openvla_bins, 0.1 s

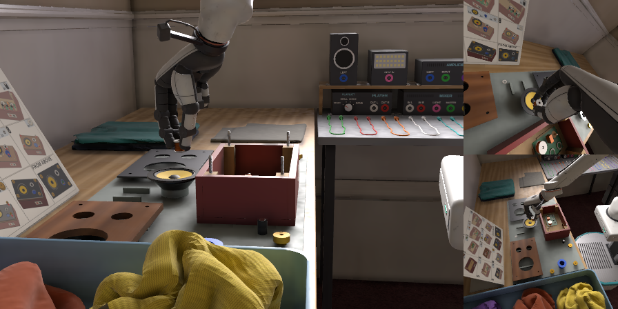R -100 -30 1078, 1 98 22, -58 -17 80, 11, tips 21 50 176, 34 82 178, 8 83 177, -14 60 80, -31 59 72. Base. Camera 347, -2 -97 -23

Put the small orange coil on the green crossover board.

133 125 131 130 150 132 0 128 128 128 128 128 128 128 128 128 128 128 128 128 128 128 128 128 128
